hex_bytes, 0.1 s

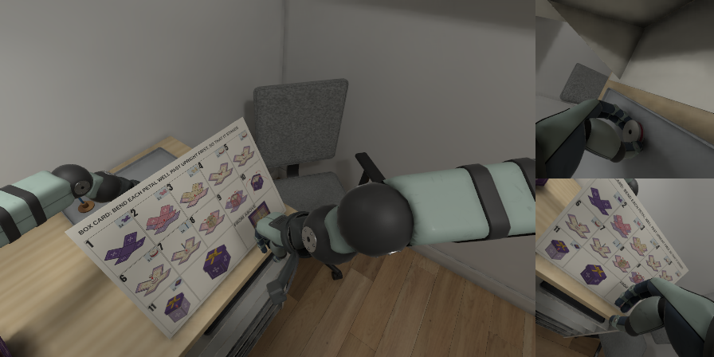R 8 439 233, 0 100 1, -62 0 79, 14, tips 12 26 105, 20 53 105, 5 53 105, -8 34 55. L -291 595 442, -6 99 8, -79 0 -61, 28, tips 13 -19 105, 20 -60 105, 5 -59 105, -8 -34 51. Base. Camera 612, 0 72 70, 100 0 0

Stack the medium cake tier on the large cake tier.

800800800800800800D368008008008008008008008008008008008007FC7FD7DB800800800D5E8008008008008008008008008008007F37E4800800800
